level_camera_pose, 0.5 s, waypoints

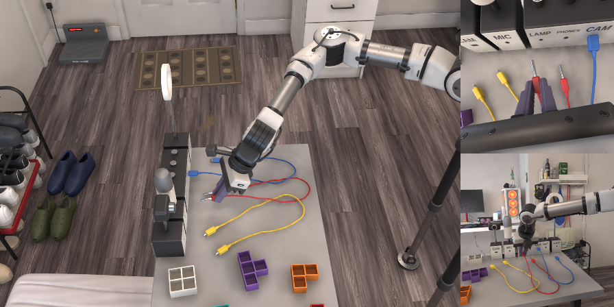R -69 969 785, -49 87 -9, -19 0 98, 12. Camera 1823, -3 72 70, 100 4 0
R483742446451587491481500598012

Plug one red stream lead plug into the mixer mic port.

R479737472450587497495500600000
